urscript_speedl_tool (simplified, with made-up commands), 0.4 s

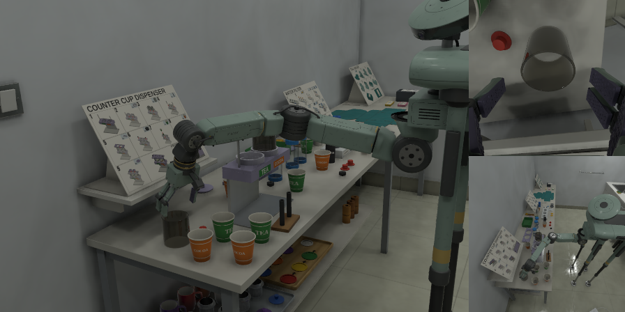R -196 552 1318, -23 94 25, -74 0 -67, 102. Base. Camera 682, -1 29 96, 100 4 0

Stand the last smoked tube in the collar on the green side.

speedl(in_tool([0.007, 0.005, 0.076, 0.00, 0.00, 0.00]), a=5)
rq_move(37)
set_base([0.000, 0.000, 0.000])
